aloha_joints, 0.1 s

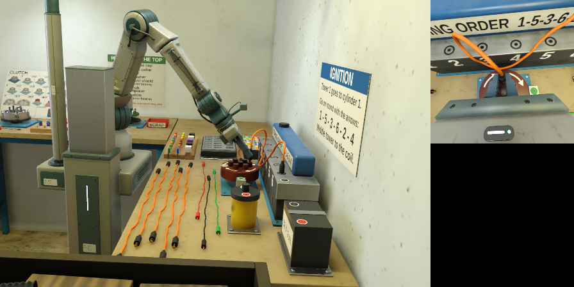R joints 130 22 23 121 75 8 -99, -72 -533 124, 5 -64 -76, -100 -9 1, 14. Torso joints 500. Base. Camera -1422 -523 512, 96 8 -26, 9 -99 4
[2.261, 0.376, 0.396, 2.113, 1.312, 0.142, -1.719, 0.13, 0.500, 0.000, 0.000, 0.000]

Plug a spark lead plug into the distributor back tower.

[2.288, 0.389, 0.430, 2.116, 1.351, 0.126, -1.766, 0.00, 0.500, 0.000, 0.000, 0.000]
